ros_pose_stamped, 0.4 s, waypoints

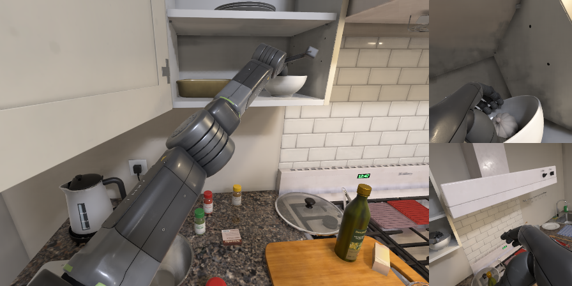R 428 -206 696, 32 78 -54, 94 -20 27, 96, tips 15 -12 123, 21 106 124, 4 106 125, -13 107 122, -28 104 102. L 782 344 579, 73 7 -68, -61 -37 -69, 59, tips 15 -9 125, 21 -83 125, 4 -83 126, -12 -79 122, -28 -81 110. Head 40 20. Camera 65 59 612, 72 60 -34, 64 -77 0
right_pose: {position: {x: 0.4276, y: -0.2061, z: 0.6963}, orientation: {x: -0.640, y: -0.600, z: -0.436, w: 0.201}}
right_gripper: {position: 0.0960}
right_thumb: {thumb_x: 0.0149, thumb_y: -0.0120, thumb_z: 0.1231}
right_index: {index_x: 0.0211, index_y: 0.1056, index_z: 0.1242}
right_middle: {middle_x: 0.0039, middle_y: 0.1063, middle_z: 0.1253}
right_ring: {ring_x: -0.0125, ring_y: 0.1067, ring_z: 0.1216}
right_little: {little_x: -0.0281, little_y: 0.1043, little_z: 0.1022}
left_pose: {position: {x: 0.7818, y: 0.3439, z: 0.5785}, orientation: {x: -0.767, y: 0.502, z: -0.314, w: 0.248}}
left_gripper: {position: 0.0593}
left_thumb: {thumb_x: 0.0149, thumb_y: -0.0089, thumb_z: 0.1245}
left_index: {index_x: 0.0212, index_y: -0.0832, index_z: 0.1254}
left_middle: {middle_x: 0.0039, middle_y: -0.0834, middle_z: 0.1255}
left_ring: {ring_x: -0.0125, ring_y: -0.0791, ring_z: 0.1218}
left_little: {little_x: -0.0281, little_y: -0.0814, little_z: 0.1098}
head: {pan: 0.697, tilt: 0.347}

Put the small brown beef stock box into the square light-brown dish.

right_pose: {position: {x: 0.4272, y: -0.2062, z: 0.6963}, orientation: {x: -0.642, y: -0.598, z: -0.434, w: 0.203}}
left_pose: {position: {x: 0.7788, y: 0.3441, z: 0.5925}, orientation: {x: -0.769, y: 0.490, z: -0.337, w: 0.234}}
left_gripper: {position: 0.0762}
left_thumb: {thumb_x: 0.0149, thumb_y: 0.0007, thumb_z: 0.1245}
left_index: {index_x: 0.0212, index_y: -0.0943, index_z: 0.1253}
left_middle: {middle_x: 0.0039, middle_y: -0.0947, middle_z: 0.1255}
left_ring: {ring_x: -0.0125, ring_y: -0.0952, ring_z: 0.1218}
left_little: {little_x: -0.0274, little_y: -0.0959, little_z: 0.1065}
